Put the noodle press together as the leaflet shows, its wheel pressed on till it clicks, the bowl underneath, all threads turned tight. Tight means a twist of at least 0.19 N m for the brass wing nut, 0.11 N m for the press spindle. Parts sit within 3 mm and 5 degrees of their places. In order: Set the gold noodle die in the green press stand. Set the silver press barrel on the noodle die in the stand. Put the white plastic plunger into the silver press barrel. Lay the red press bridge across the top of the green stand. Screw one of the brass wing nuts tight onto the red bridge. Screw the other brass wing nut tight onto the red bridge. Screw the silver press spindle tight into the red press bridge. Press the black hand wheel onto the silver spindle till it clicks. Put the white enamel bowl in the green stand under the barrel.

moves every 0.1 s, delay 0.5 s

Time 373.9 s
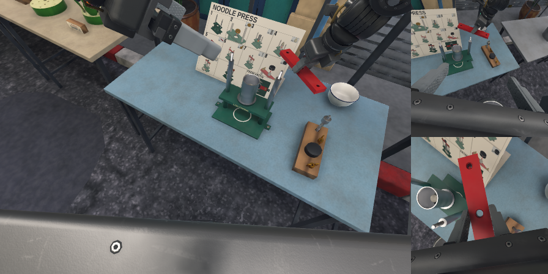C559 R576600380486592536593500536036e623520308 L498541324568564535547499411110e391503312

R450499496501479500500
R455506493500481500500e476500512
R463511492500484500500e480502510
R477514494500489500500
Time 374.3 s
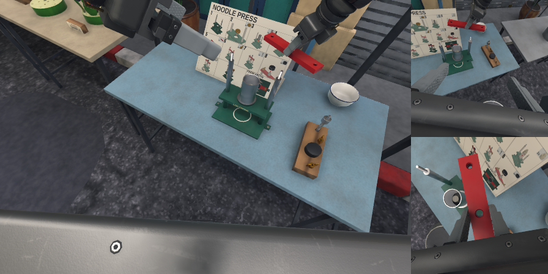C559 R564588385476592531580500561036e614514312 L498541324568564535547499411110e391503312

R490515496500494500500
R499510499
hold
hold
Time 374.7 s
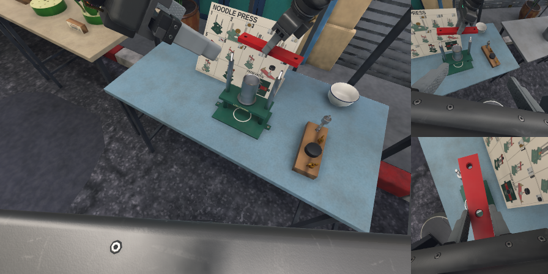C559 R544588383468592523558500582036e602513318 L498541324568564535547499411110e391503312

hold
hold
hold
R500500499501500501500
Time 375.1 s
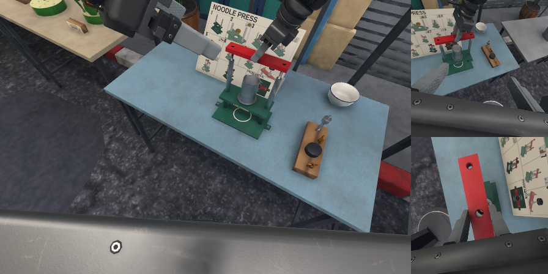C559 R539593382467592520551500586036e600515319 L498540324568564535547499411110e391503312

R500502498
R501504498
R501504499
R500505499500499500500
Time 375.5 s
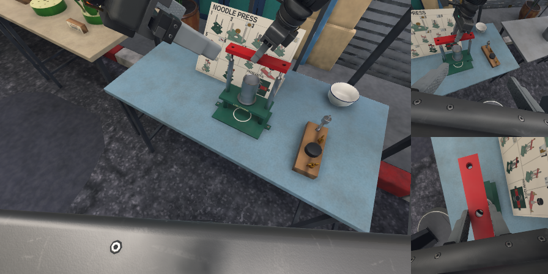C559 R540593382467592520552500586036e601515319 L498540324568564535547499411110e391503312

R499505499
R500505499
R500505499
R500505499
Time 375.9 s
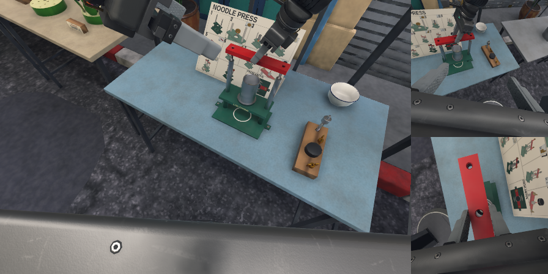C559 R540594382466592521552500586036e602516319 L498540324568564535546499411110e391503312

R500505500
R500505500
R500505499
R500505499
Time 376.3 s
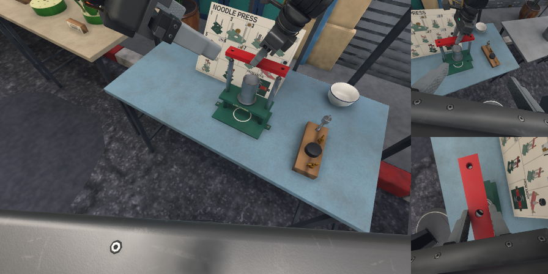C559 R540596382466592521551500586036e602518320 L498540324568564535547499411110e391503312

R500505499
R500505500
R500505500
R500504499
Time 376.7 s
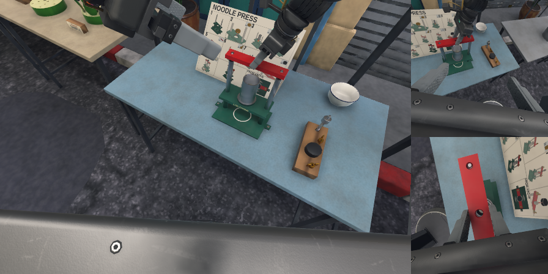C559 R540599382466592520551500586036e602519320 L498540324568564535547499411110e391503312

R500502499
hold
hold
R500499500
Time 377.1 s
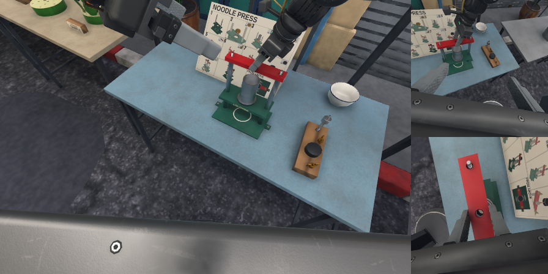C559 R540601382466592520551500586036e602521321 L498540324568564535546499411110e391503312

hold
hold
hold
hold
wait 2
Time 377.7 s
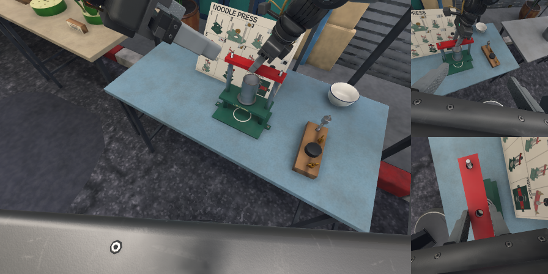C559 R540602382466592521551500586036e602521321 L498540324568564535546499411110e391503312

hold
R500500499500500500520
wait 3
R501497499
R506487497500502500500
R512475493500505500500
R523468486500512500500
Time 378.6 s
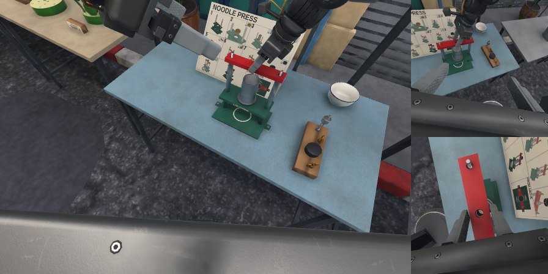C559 R540602382466592520551500586047e602521321 L498540324568564535547499411110e391503312

R533469479500519501484
R542479473500524501500
R547491471500527501500
R548502471499528501500
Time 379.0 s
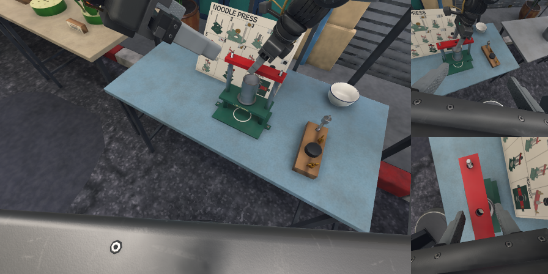C559 R540601381466592520551500586056e603520320 L498540324568564535546498411110e391503312

R547508472499529501500e535502472
R545513472499528501500e530504474
R545516472500529500500e527505476
R544518473500528500500
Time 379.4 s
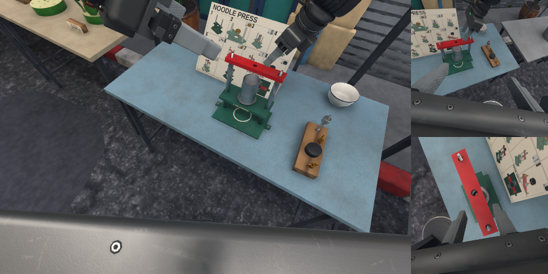C559 R552590375471591528569500573042e615514312 L498540324568564535546498411110e391503312

R544519474500528501500
R544521474499529501500
R545522473499529501500
R544523473500529500500
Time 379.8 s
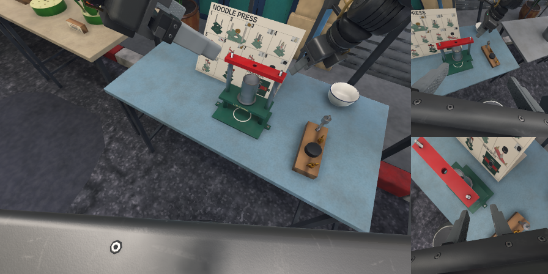C559 R570592364481591536590502543040e629515301 L498540324568564535546498411110e391503312

R545523473500528500500e516511482
R547525473500529500500e517513481
R549525473501528500500e517514479
R550527471501528500500
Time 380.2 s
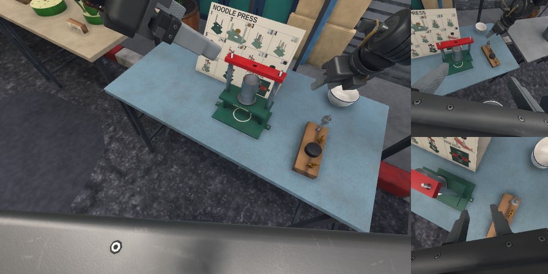C559 R589600353497591541600503502040e640521291 L498540324568564535546499411110e391503312

R550527472500525500500
R548526473500521500500
R543524476500515500500
R533518481500509500500
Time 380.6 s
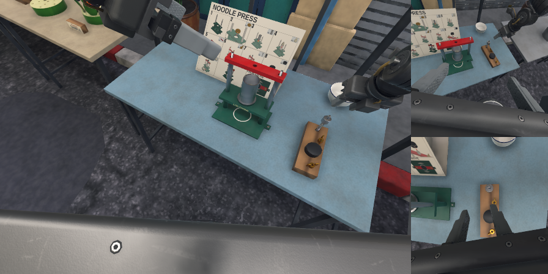C559 R604608345509591540595504470040e645524286 L498540324568564535546499411110e391503312

R523513487
R512506494
R504502498
hold
